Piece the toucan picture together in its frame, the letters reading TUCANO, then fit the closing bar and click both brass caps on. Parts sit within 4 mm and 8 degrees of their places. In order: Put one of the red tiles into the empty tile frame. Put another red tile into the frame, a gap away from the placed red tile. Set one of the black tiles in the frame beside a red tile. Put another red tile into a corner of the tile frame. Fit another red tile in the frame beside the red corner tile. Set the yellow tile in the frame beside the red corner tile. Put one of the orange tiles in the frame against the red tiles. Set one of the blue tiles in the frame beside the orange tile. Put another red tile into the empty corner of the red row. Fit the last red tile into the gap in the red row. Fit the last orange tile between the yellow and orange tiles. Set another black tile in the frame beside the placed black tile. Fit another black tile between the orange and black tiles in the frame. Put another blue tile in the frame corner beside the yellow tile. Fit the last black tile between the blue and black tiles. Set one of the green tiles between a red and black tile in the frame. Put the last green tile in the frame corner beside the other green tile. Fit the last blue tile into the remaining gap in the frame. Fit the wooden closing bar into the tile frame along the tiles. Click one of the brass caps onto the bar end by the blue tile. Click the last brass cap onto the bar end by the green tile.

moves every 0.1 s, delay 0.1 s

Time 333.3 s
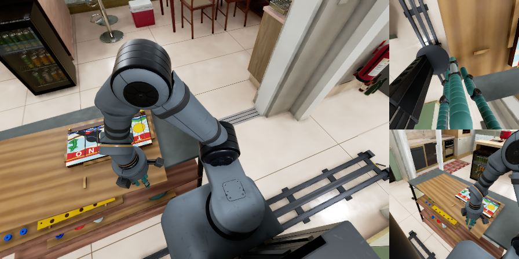C555 R449676309500600500425500566033e477551312

R499507501
R498514502
R498520502e488513501
R499521501500500501481
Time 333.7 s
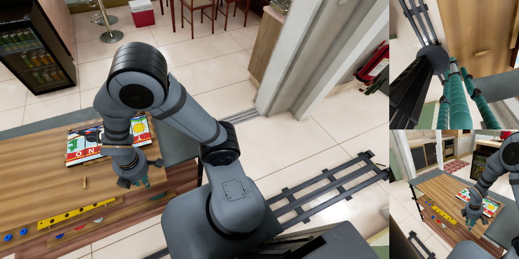C555 R448681310501600500425501567033e473554312

R501514500
R500506500
hold
hold
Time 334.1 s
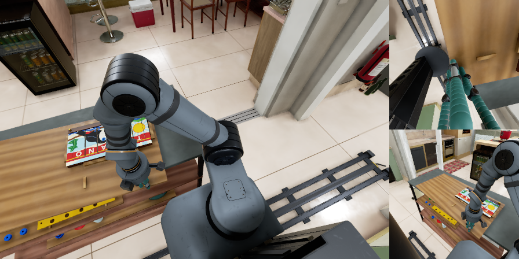C555 R448686310500600500425500567016e471557312

hold
R500496500500500500492
R500492500500500500492
R500485502500500500492
